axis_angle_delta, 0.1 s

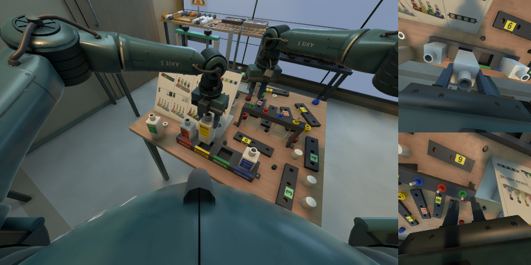R 602 -235 202, 0 0 -100, 2 100 0, 28. L 464 -33 184, 1 0 -100, -53 -85 0, 51. Base. Head 0 50. Camera 106 0 547, 64 0 -77, 0 -100 0

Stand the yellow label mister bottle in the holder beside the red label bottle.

right position: 0.0 0.0 0.0
left position: 0.0 0.0 -2.2; rotation: -0.22 -0.17 0.96 0.4; gripper: 4.7
base: 0.0 0.0 0.0
head: 0.0 -0.1
